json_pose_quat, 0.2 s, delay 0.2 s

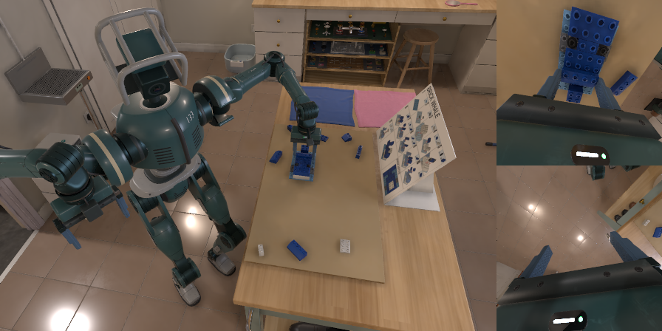R 339 -340 378, 0 0 -100, 0 100 0, 110. L 309 430 67, 0 0 -100, -81 -58 0, 63. Base. Camera 913 -365 1008, -54 45 -71, 68 74 -5
{"right": {"position": [0.339, -0.340, 0.378], "rotation": [0.000, 0.000, 1.000, 0.000], "gripper": 0.110}, "left": {"position": [0.309, 0.430, 0.067], "rotation": [0.000, -0.889, 0.458, -0.001], "gripper": 0.063}, "base": [0.000, 0.000, 0.000]}

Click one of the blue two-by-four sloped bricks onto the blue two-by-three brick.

{"left": {"position": [0.310, 0.430, 0.059], "gripper": 0.053}}
